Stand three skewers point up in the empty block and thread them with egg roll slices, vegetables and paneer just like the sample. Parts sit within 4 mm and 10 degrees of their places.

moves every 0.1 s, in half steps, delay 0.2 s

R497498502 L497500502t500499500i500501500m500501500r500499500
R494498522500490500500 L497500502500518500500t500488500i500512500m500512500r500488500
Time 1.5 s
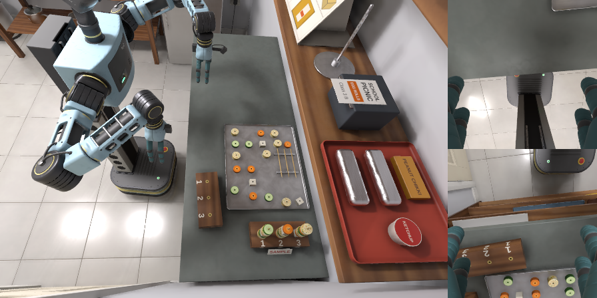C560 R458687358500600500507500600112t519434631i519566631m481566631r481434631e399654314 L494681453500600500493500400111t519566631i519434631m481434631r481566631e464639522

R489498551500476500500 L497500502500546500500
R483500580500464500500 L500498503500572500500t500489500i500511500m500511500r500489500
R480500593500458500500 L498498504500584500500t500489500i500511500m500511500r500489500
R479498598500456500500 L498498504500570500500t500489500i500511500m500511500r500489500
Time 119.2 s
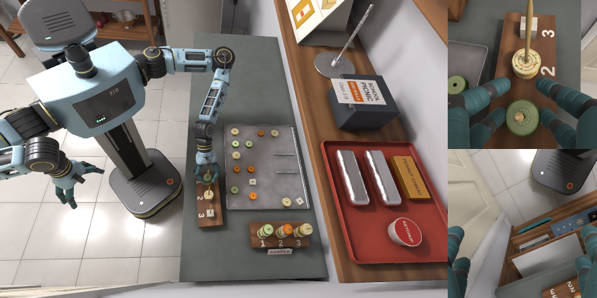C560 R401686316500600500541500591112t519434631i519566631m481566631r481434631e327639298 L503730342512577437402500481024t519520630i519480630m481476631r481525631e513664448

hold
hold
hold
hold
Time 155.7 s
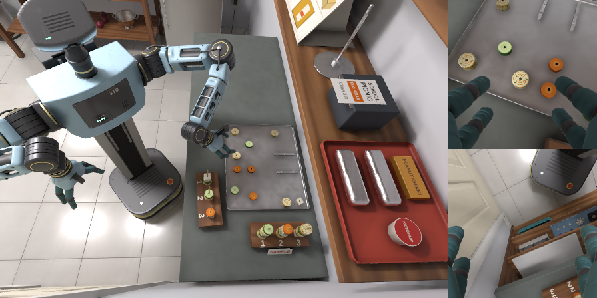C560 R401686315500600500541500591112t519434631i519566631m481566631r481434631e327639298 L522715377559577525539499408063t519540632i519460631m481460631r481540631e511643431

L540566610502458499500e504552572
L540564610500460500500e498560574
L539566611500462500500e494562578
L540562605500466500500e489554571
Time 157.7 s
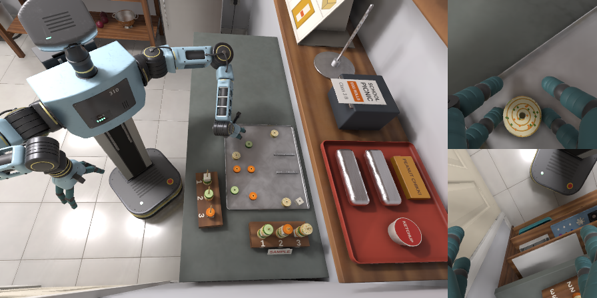C560 R401686316500600500541500591112t519434631i519566631m481566631r481434631e327639298 L538746419539576552580500440037t519527631i519473631m481473631r481528631e511664455

Lm500505499
hold
L498494501
L498468501500502500500
L496436498500504500500
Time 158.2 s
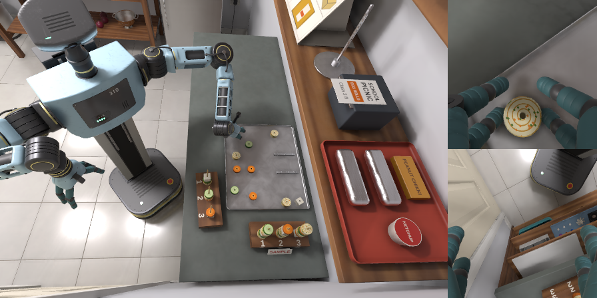C560 R401686316500600500541500591112t519434631i519566631m481566631r481434631e327639298 L538746419539576552580500440026t519522631i519479630m481475631r481526631e511664456

L492402486500510500500
L487386470500518500500
L478388441500524500500
L470400417500528500500
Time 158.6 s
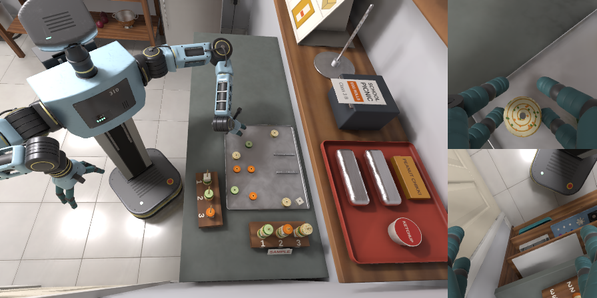C560 R401686316500600500541500591112t519434631i519566631m481566631r481434631e327639298 L537735418541577550577500437026t519522631i519479630m481475631r481526631e510662459

L462416396502532499500
L457426384502534499500e520466414
L454438379500534500500e517466407
L453444378500534500500e511462399
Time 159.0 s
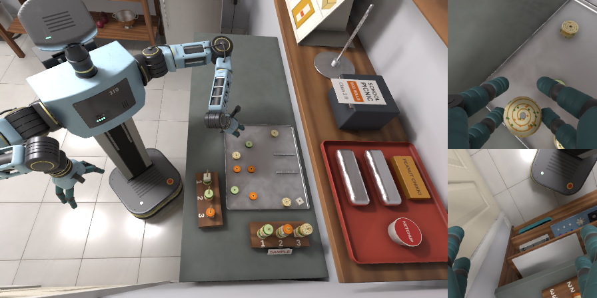C560 R401686316500600500541500591112t519434631i519566631m481566631r481434631e327639298 L533719403549577542566500425026t519522631i519479630m481475631r481526631e511658456

L451450379500536500500e502450396
L451454376500536500500e494450392
L450460375498538501500e484448392
L452466373498538501500e476452395
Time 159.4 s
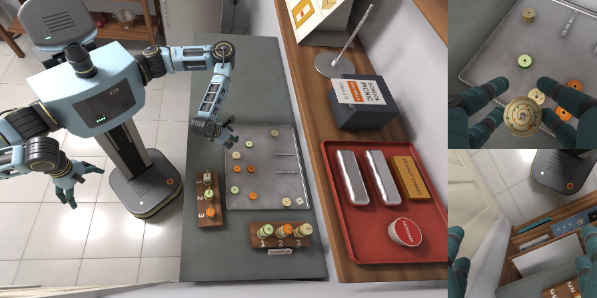C560 R401686316500600500541500591112t519434631i519566631m481566631r481434631e327639298 L525710382556576532549500413026t519522631i519479630m481475631r481526631e513652439

L451470372498538501500
L451474372497536500500
L451480369497536500500
L452486371498536501500
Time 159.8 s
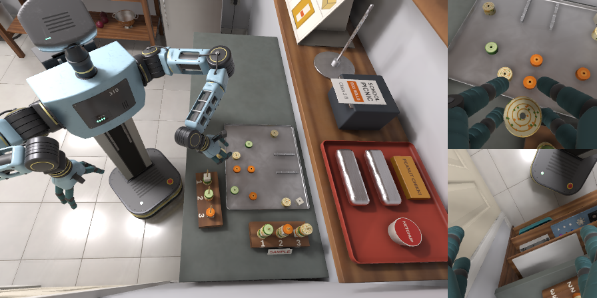C560 R401686316500600500541500591112t519434631i519566631m481566631r481434631e327639298 L517704360561576519529501404026t519522631i519479630m481475631r481526631e510643421

L451492369498536501500
L449496370498534501500
L449498370497532500500
L451500372497530500500
